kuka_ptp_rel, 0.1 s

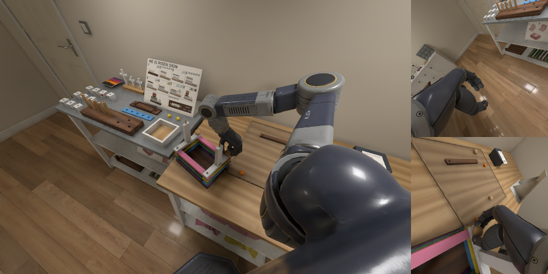R joints 58 96 -109 92 92 -100 159, 390 -363 121, -1 19 -98, -63 -76 -14, 22, tips 15 28 125, 24 64 125, 6 66 125, -10 42 56, -22 41 51. L joints 87 56 -49 118 58 -102 12, 386 410 251, 0 0 -100, -99 -17 0, 32, tips 15 -23 124, 23 -70 125, 7 -70 125, -10 -40 66, -22 -39 59. Torso joints 608. Base. Head -34 46. Camera 100 -46 651, 57 -39 -72, -56 -83 0

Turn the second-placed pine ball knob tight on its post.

R: GRIP(20.2)
R: SET_thumb({thumb_x -1.3, thumb_y -12.3, thumb_z 2.6})
R: SET_index({index_x 0.8, index_y 6.7, index_z 1.4})
R: SET_middle({middle_x 0.3, middle_y 7.2, middle_z 2.3})
L: GRIP(32.2)
